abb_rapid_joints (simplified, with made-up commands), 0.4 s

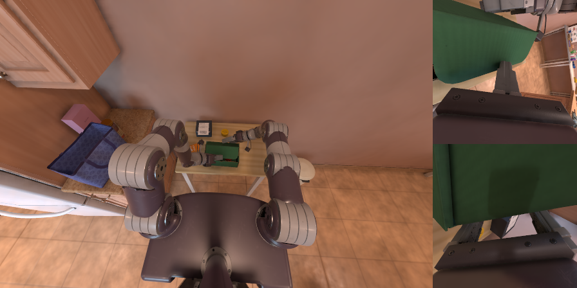R joints 4 92 -6 62 -111 -61 99, 559 -40 110, 3 82 -57, -44 53 72, 90. L joints -4 28 76 75 -59 -56 -131, 411 5 158, 39 -74 -55, -41 -68 61, 0. Torso joints 859. Base. Camera 13 4 922, 54 3 -84, 6 -100 0
T_ROB_R: MoveAbsJ [3.9,92.4,-6.2,62.2,-111.3,-61.5,98.7], v10, fine, tool0;
T_ROB_R: g_MoveTo 90.0;
T_ROB_L: MoveAbsJ [-4.3,28.0,75.6,74.8,-58.6,-55.7,-131.1], v10, fine, tool0;
T_ROB_L: g_MoveTo 0.0;
Set_torso [859.5];
Set_base [0.0,0.0,0.0];

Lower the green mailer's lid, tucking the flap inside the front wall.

T_ROB_R: MoveAbsJ [3.9,92.5,-5.9,62.1,-111.4,-61.7,95.6], v10, fine, tool0;
T_ROB_L: MoveAbsJ [-4.6,36.9,70.7,71.4,-57.4,-55.7,-113.5], v100, fine, tool0;
Set_base [-0.1,0.1,0.0];
